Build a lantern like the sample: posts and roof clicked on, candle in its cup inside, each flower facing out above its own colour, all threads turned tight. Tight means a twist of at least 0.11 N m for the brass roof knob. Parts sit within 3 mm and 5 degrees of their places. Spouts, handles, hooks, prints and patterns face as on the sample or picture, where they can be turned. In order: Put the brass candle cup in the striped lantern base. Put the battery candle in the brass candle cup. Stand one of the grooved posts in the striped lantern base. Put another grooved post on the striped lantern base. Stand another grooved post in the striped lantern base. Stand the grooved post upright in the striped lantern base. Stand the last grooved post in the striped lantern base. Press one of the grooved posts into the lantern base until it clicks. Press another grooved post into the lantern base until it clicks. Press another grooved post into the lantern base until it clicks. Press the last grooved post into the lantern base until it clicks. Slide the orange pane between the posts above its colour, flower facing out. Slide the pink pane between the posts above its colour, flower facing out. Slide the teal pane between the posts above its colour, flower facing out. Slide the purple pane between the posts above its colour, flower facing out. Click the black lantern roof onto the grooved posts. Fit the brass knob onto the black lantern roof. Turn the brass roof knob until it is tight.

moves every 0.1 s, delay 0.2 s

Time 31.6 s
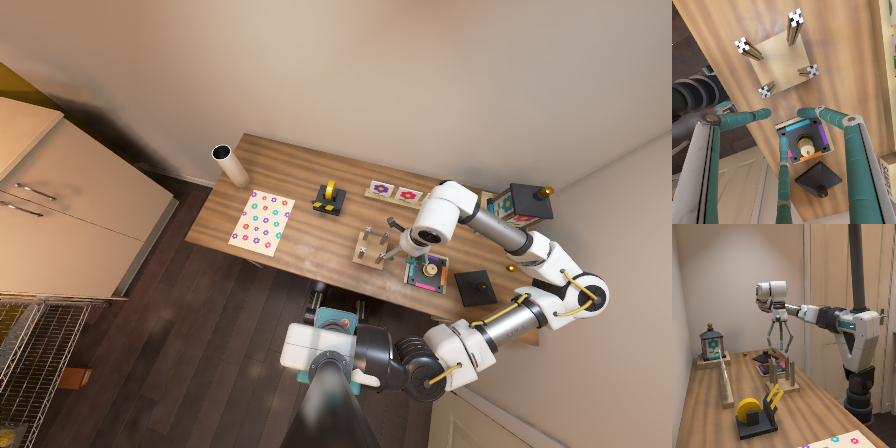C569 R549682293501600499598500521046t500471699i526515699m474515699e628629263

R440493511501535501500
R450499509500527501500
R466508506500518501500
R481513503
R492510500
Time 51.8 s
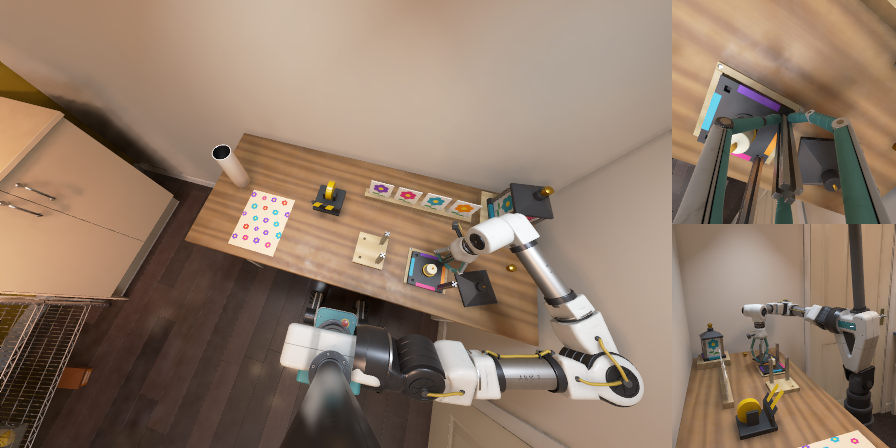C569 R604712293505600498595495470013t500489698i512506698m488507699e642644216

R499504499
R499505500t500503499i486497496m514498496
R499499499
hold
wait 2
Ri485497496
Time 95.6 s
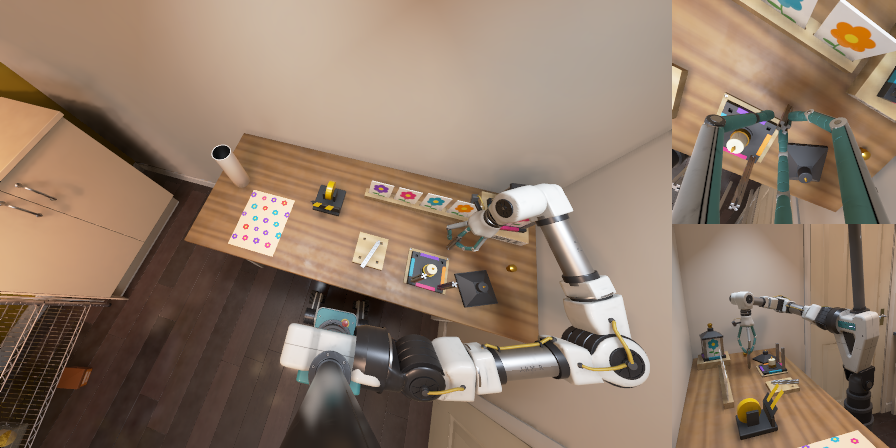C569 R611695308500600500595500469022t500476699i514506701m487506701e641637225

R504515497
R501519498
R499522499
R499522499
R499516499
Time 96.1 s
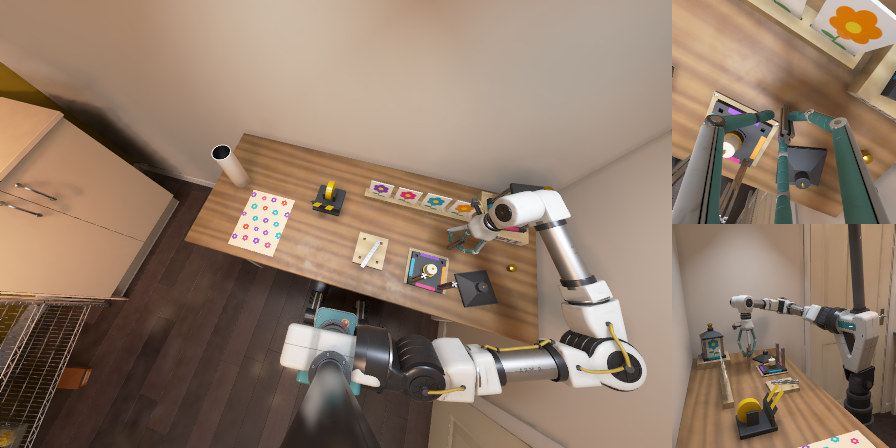C569 R613702307500600500595500468022t500476699i514506701m487506701e641640223

hold
hold
hold
hold
R499505499
R499511499e499501499
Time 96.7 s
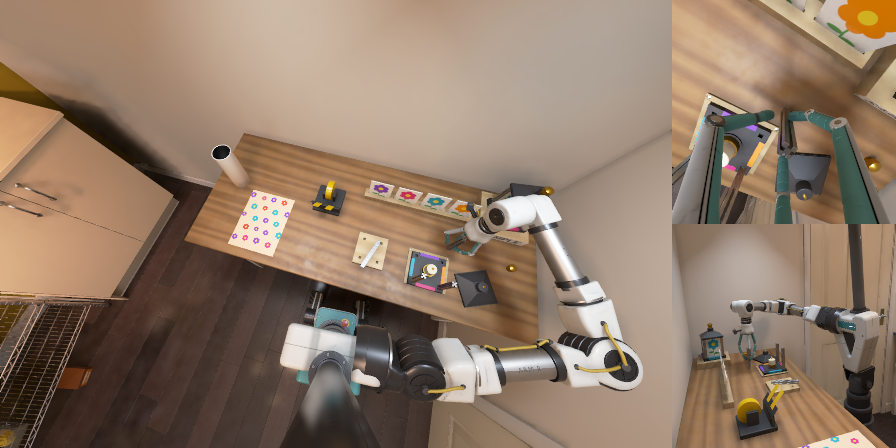C569 R614706307500600500595500468022t500476699i514506701m487506701e642641223

R499517499e500502498
R499517500
R499512499
hold
hold
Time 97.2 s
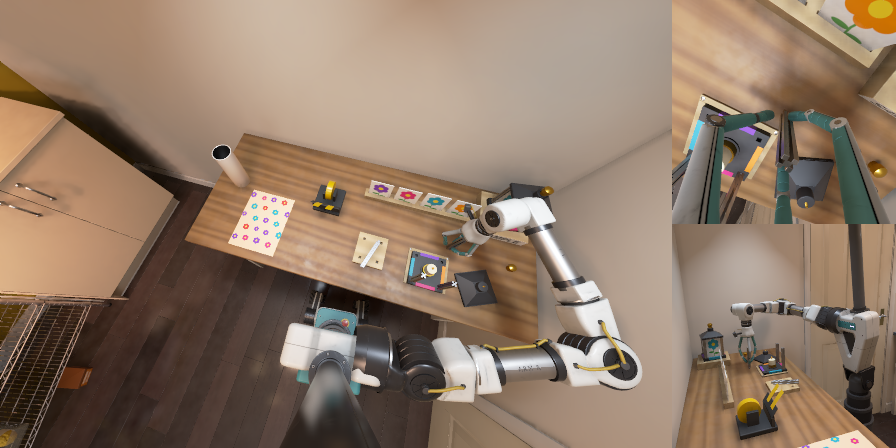C569 R614711308500600500595500468022t500476699i514506701m487506701e642642223

hold
hold
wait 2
R499494499
R499488499
R498481499
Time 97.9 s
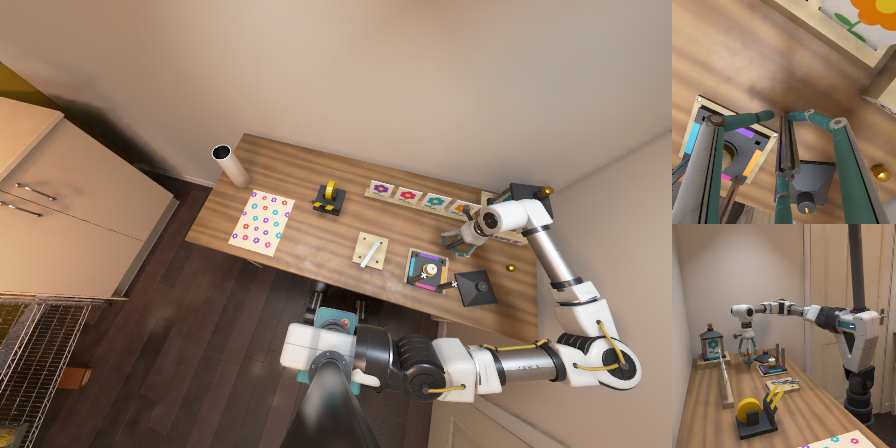C569 R614712307500600500595500468022t500476699i514506701m487506701e642642223

R497477498
R494479494500499500500
R491485488
R487491481500498500500
R483495476500498500500
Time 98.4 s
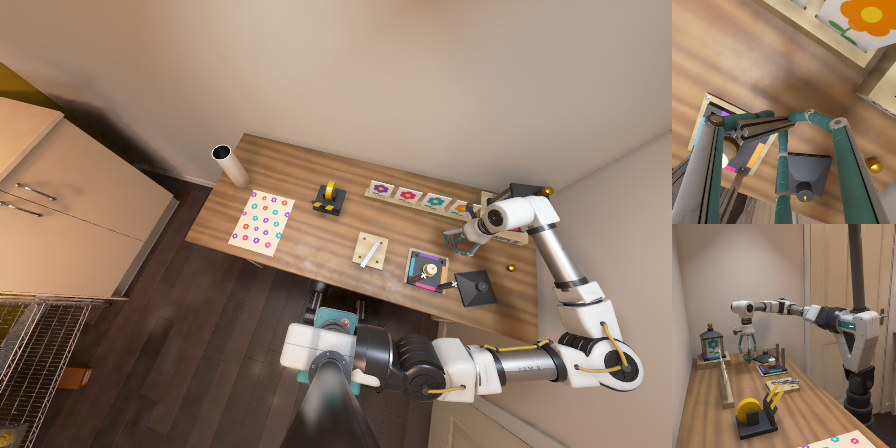C569 R613706306500600500595500469022t500476699i514506701m487506701e642641222

R481498474500498500500
R481500473499498500500
R483503475499498500500
R485505479499498501500
R489504486
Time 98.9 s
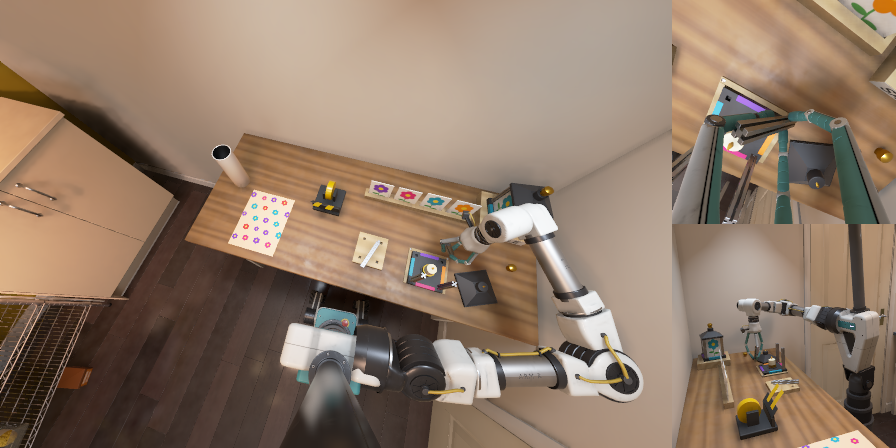C569 R606705297500600500596500471022t500476699i514506701m487506701e642644216

hold
hold
hold
hold
R498496500
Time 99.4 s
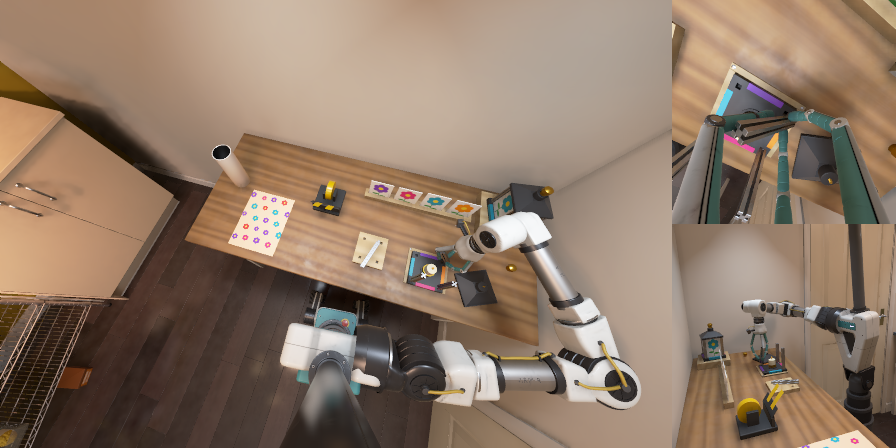C569 R603706293499600499596501473022t500476699i514506701m487506701e642646214

R495494501i499500500m501500500
R488493503
R480493505
R471495507e498486517
R465497509
R460498510
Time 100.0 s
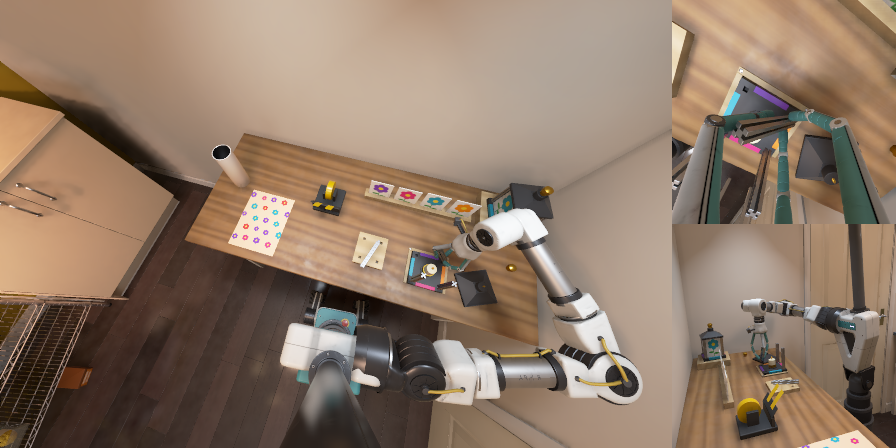C569 R598705295499600499596501473023t500476699i514506701m487506701e642643219

R457499511
R456499512
R456500512
R457500511
R460501510e489484533
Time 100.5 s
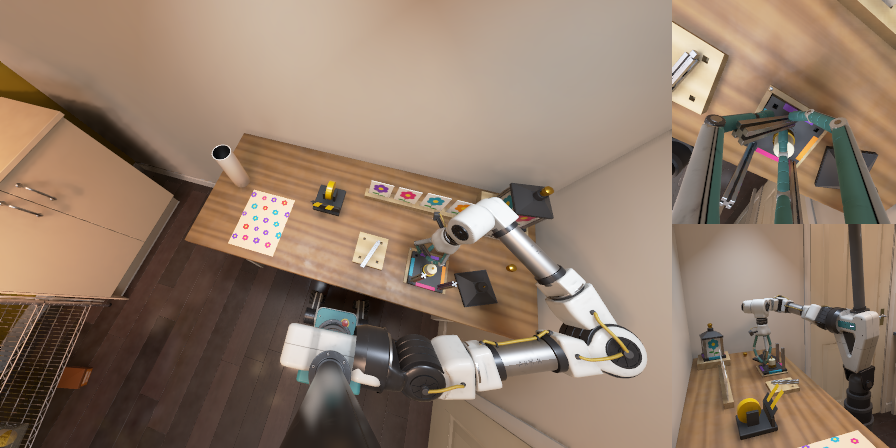C569 R582705300500600499596500473023t500476699i514506701m487506701e640634233

R465502509
R471504507
R479507505
R486510503
R492512501
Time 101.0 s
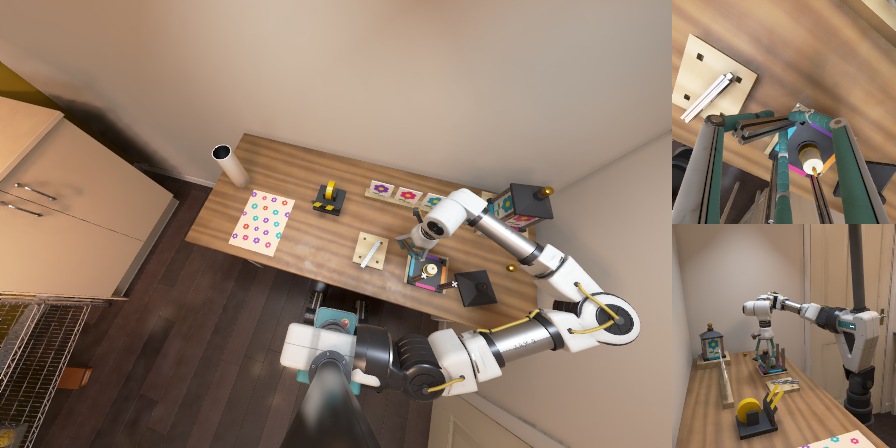C569 R569706303500600499596500473023t500476699i514506701m487506701e636628246

R496513500
R498512499
R500510499
R502506498
R504502498
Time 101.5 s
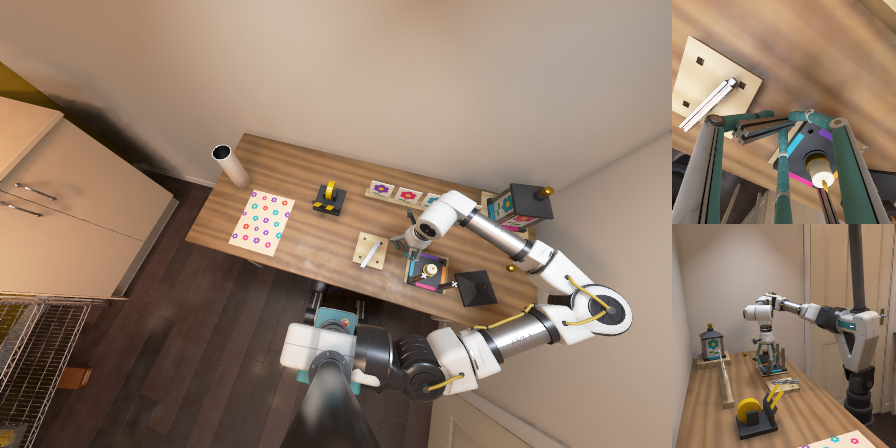C569 R567712304499600499596500473023t500476699i514506701m487506701e635630248

R506500497
R507499497
R507499496
R507499497
R506500497
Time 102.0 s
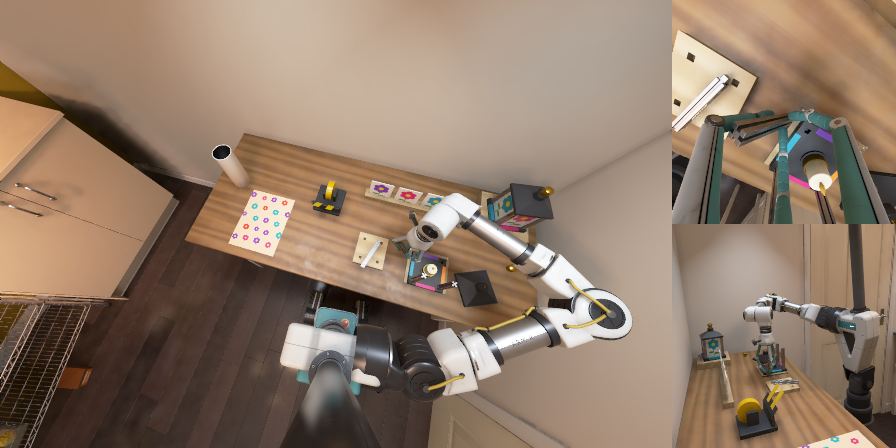C569 R570713303499600499596501473023t500476699i514506701m487506701e636632246

R505501498
R503502498
hold
hold
hold
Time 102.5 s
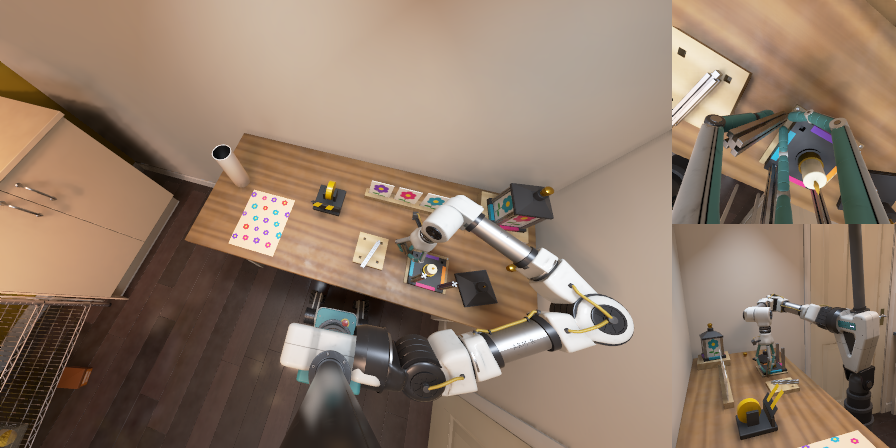C569 R572713302499600499596501473022t500476699i513506701m488506701e637633243

Ri501501500m499501500
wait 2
Ri501501500m499501500
hold
Ri501501500
Rm499501500
Ri501501500
hold
Rm499501500
Ri501501500
hold
Rm499501500
Ri501501500
Ri492495498m508496498
R500499499m508496498
Rm507496499
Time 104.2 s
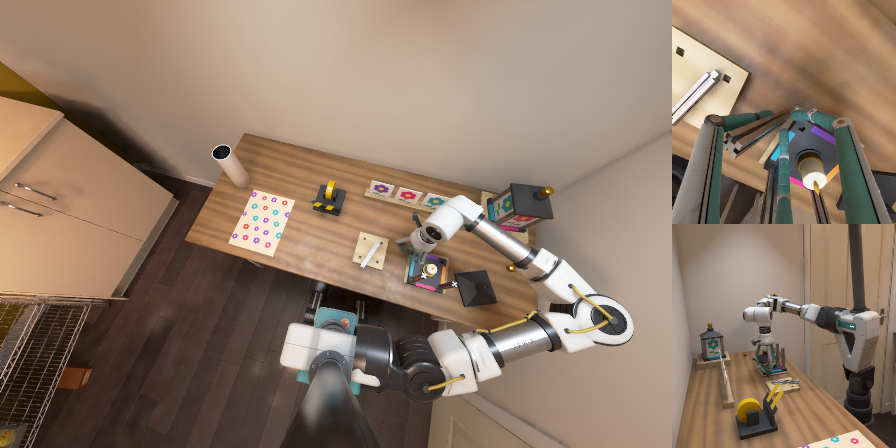C569 R572714302499600499596501473027t500476699i515509701m485509701e637633243

R501499498i495497500m504497500
Ri495498500m504497500
Ri499500500m504497500
Rm505497500
Rt500505499i494496498m504497498
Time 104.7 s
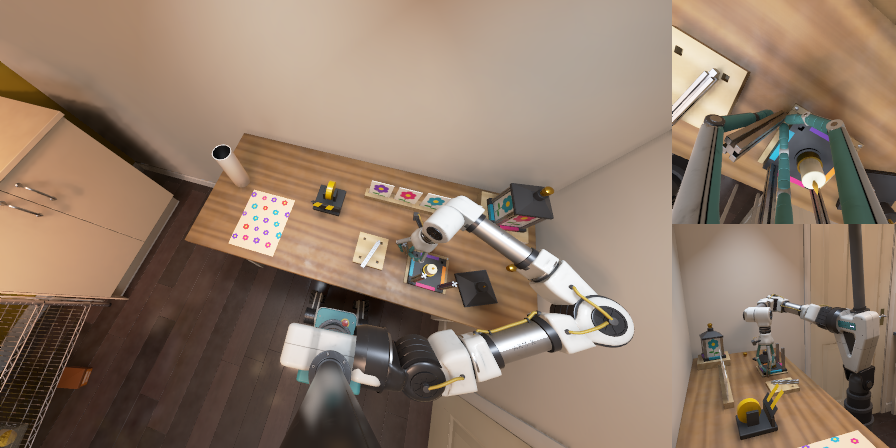C569 R572714302499600499596501473013t500475700i507504700m494503700e638633243

Rt500509497i489493495m509494495
Rt500511497i487492494m511493494
Ri488492494
Ri488493495
hold
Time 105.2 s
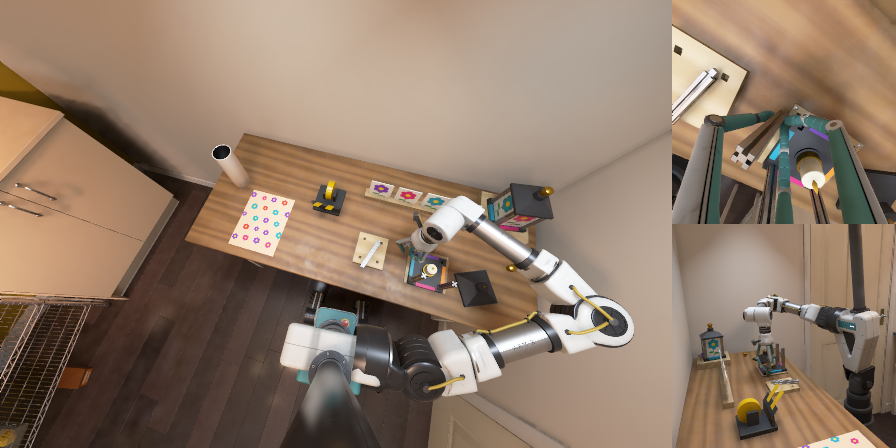C569 R572714302499600499596500473010t500477699i505503699m496503699e638633243

hold
R500498499
R501498499
R503498499
R504499499
R504499499
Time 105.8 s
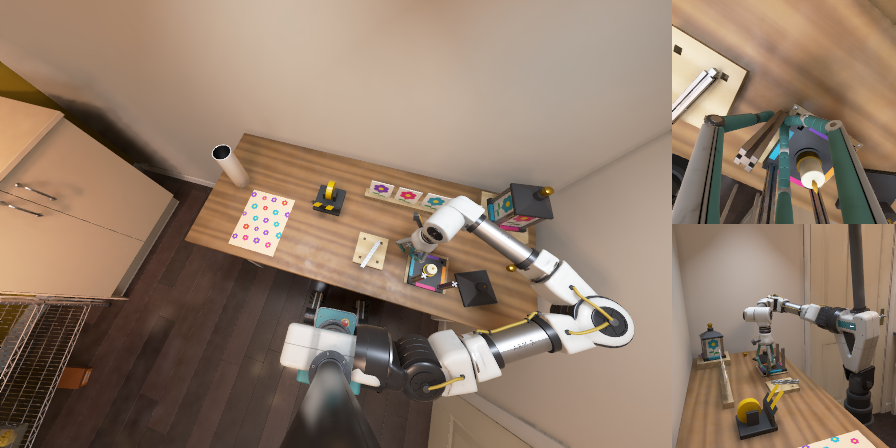C569 R573713302499600499596501473009t500478699i504503699m496503699e638633242

R504499499
hold
R502499499
hold
hold
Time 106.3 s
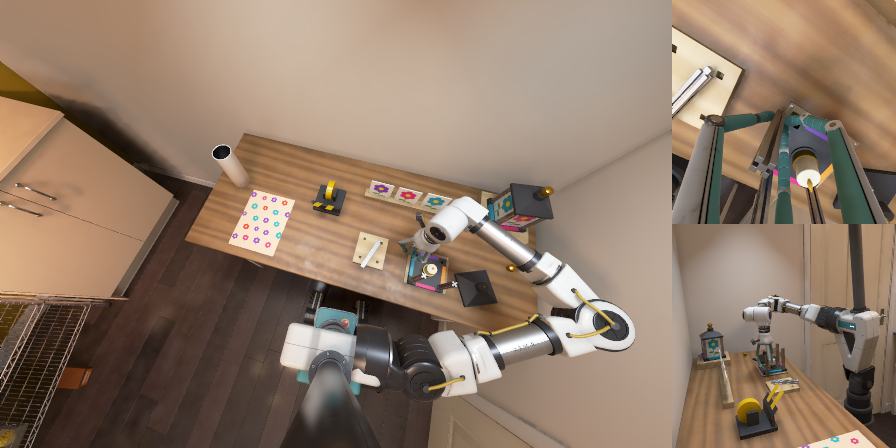C569 R575713302499600499596501473008t500478698i504503699m495502699e638634241

hold
R499496499t500509498i488493495m512493494
R498493499m513493494
R498488499i488492494
R498485499
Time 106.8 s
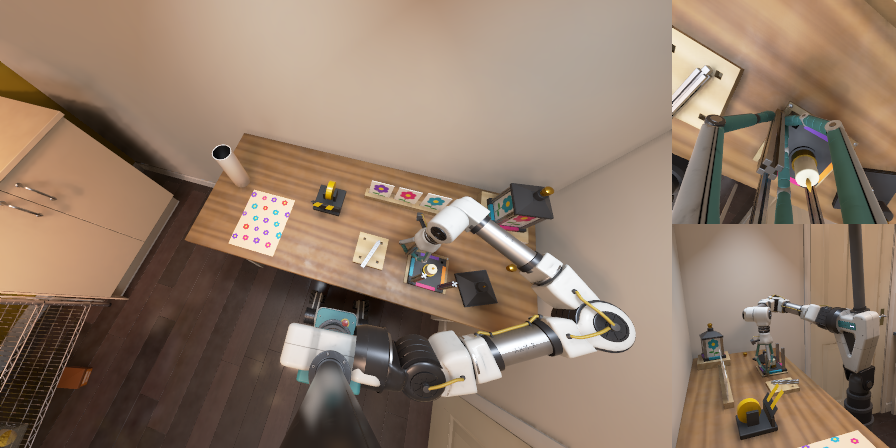C569 R575713302499600499596501473008t500478698i504503699m495502699e638634240

R500483499
R501484498
R506488497
R511492496500500501500
R517496494500501501500
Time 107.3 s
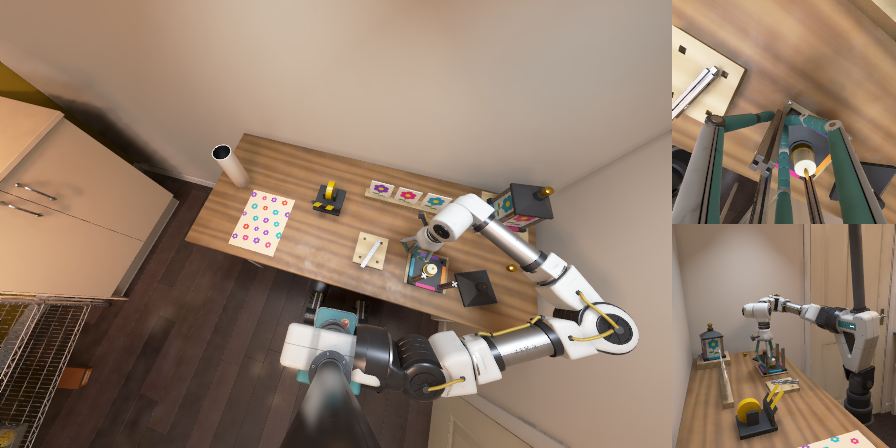C569 R575708302499600499596501473008t500478699i504502699m496502699e638633239

R519499494500501501500
R516500494500501501500
R511501495
R505501497
hold
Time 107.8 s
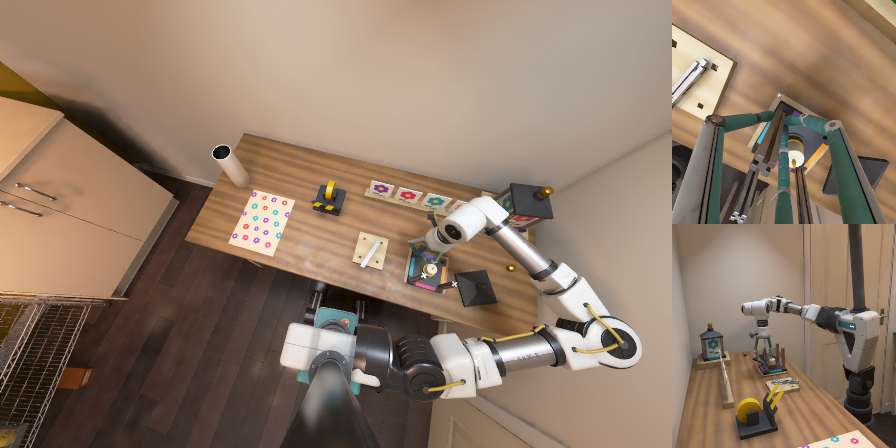C569 R582707300497600499596502472008t500478699i504502699m496502699e640637232

hold
hold
hold
R500499499500499502500
R500500499501499504500
R501500499501499505500
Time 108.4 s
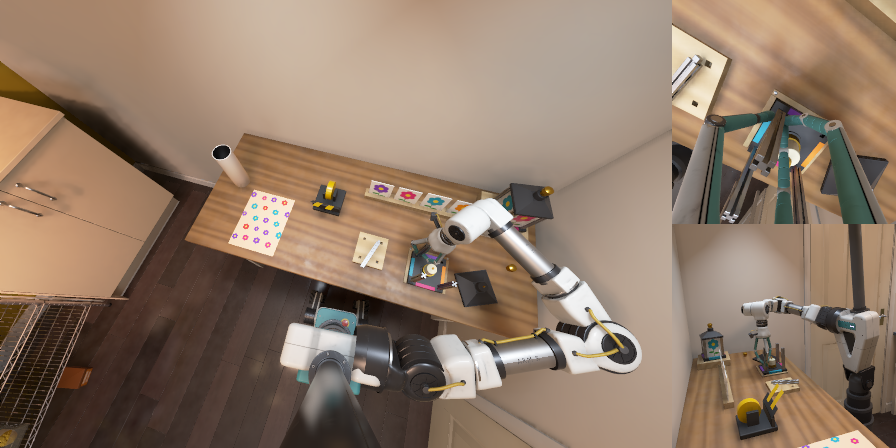C569 R583707299497600499596502472008t500478699i504502699m496502699e641637231

R500501499501499504500
R500501499
R499502499
hold
R499502499
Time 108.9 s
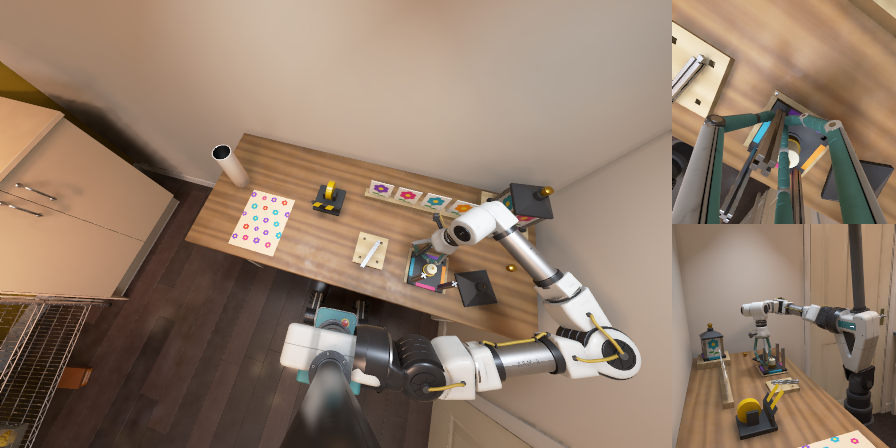C569 R583708299492600500596508473008t500478699i504502699m496502699e641640228

hold
R498501500
hold
hold
R499499499
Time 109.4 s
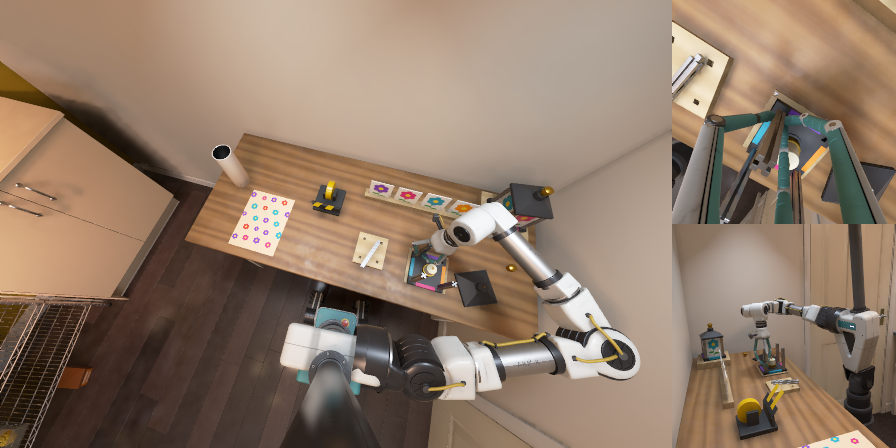C569 R583709299492600500596508473008t500478699i504502699m496502699e641640228

hold
hold
R499499499
R499501499
R499502499499500500500
R499503499
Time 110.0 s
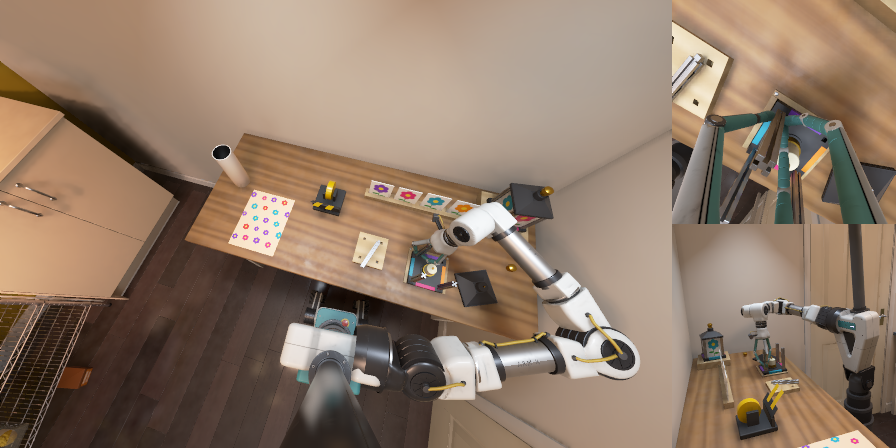C569 R583709299492600500596508473008t500478699i504502699m496502699e641640228

R499502500
R498502500
R498501499
R499501499
R499500499
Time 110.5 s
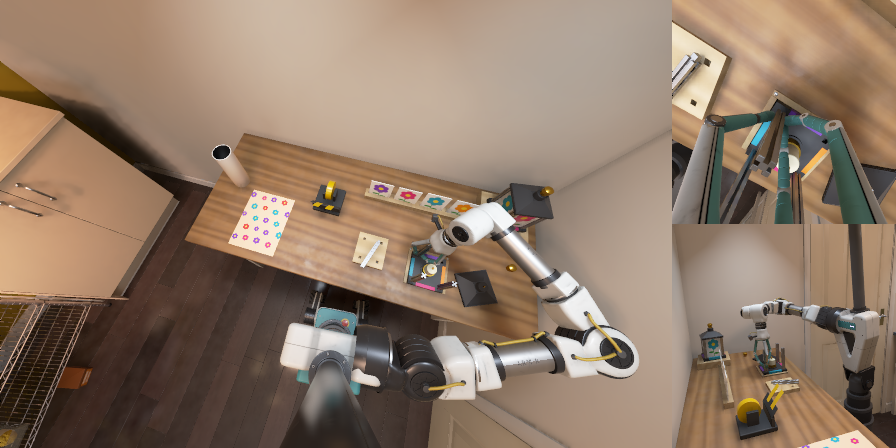C569 R583711299492600499596508473008t500478699i504502699m496502699e641640228

R499500499
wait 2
Rt500505499i494496497m507496497
Rt500499500i500500501m500500501
Ri501500500m499500500
Rt500498500i501501500m498501500
Rt500498500i501501499m498501499
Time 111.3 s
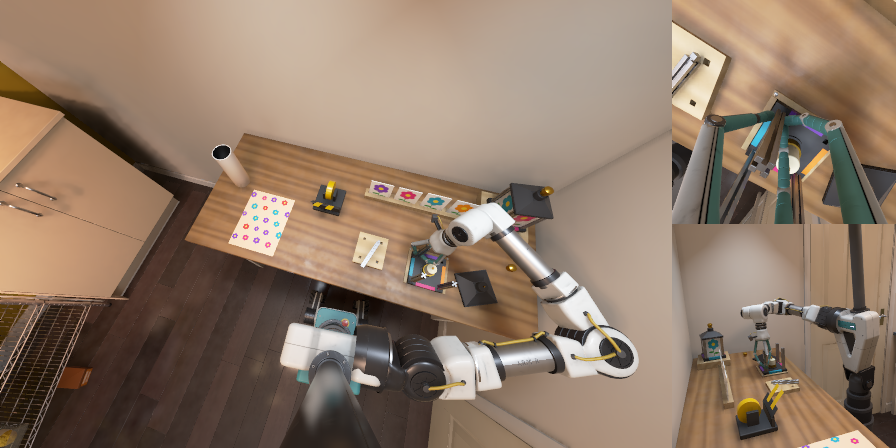C569 R583711299492600499596508473011t500477699i505503699m495503700e641640228

Rt500498500i502501500m498501500
Rt500493500i511506500m490506500
Rt500494500i514508500m486508500
Rt500497500i512507500
Rt500502500m493504500
